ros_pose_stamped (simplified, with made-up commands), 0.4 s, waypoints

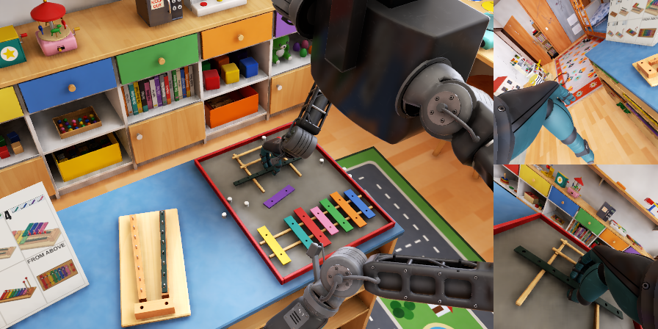R 72 -272 24, 0 -4 -100, 0 -100 4, 22, tips 15 29 124, 24 65 125, 6 65 125, -10 40 66. L 429 319 239, 0 0 -100, -100 0 0, 96, tips 15 12 123, 21 -106 124, 4 -106 125, -13 -107 122. Camera 716 664 1171, -36 -61 -71, -86 50 1
right_pose: {position: {x: 0.0720, y: -0.2723, z: 0.0241}, orientation: {x: 1.000, y: 0.001, z: 0.001, w: 0.020}}
right_gripper: {position: 0.0216}
right_thumb: {thumb_x: 0.0150, thumb_y: 0.0285, thumb_z: 0.1241}
right_index: {index_x: 0.0237, index_y: 0.0651, index_z: 0.1252}
right_middle: {middle_x: 0.0064, middle_y: 0.0650, middle_z: 0.1253}
right_ring: {ring_x: -0.0102, ring_y: 0.0401, ring_z: 0.0659}
left_pose: {position: {x: 0.4289, y: 0.3185, z: 0.2389}, orientation: {x: 0.707, y: -0.707, z: 0.000, w: 0.000}}
left_gripper: {position: 0.0960}
left_thumb: {thumb_x: 0.0151, thumb_y: 0.0120, thumb_z: 0.1231}
left_index: {index_x: 0.0211, index_y: -0.1056, index_z: 0.1242}
left_middle: {middle_x: 0.0040, middle_y: -0.1062, middle_z: 0.1253}
left_ring: {ring_x: -0.0125, ring_y: -0.1069, ring_z: 0.1215}

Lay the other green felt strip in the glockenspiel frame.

right_pose: {position: {x: 0.0723, y: -0.2723, z: 0.0239}, orientation: {x: 1.000, y: 0.006, z: 0.001, w: 0.020}}
right_gripper: {position: 0.0130}
right_thumb: {thumb_x: 0.0150, thumb_y: 0.0325, thumb_z: 0.1241}
right_index: {index_x: 0.0237, index_y: 0.0611, index_z: 0.1252}
right_middle: {middle_x: 0.0064, middle_y: 0.0600, middle_z: 0.1253}
right_ring: {ring_x: -0.0102, ring_y: 0.0401, ring_z: 0.0661}
left_pose: {position: {x: 0.4286, y: 0.3188, z: 0.2388}, orientation: {x: 0.707, y: -0.707, z: -0.001, w: 0.000}}
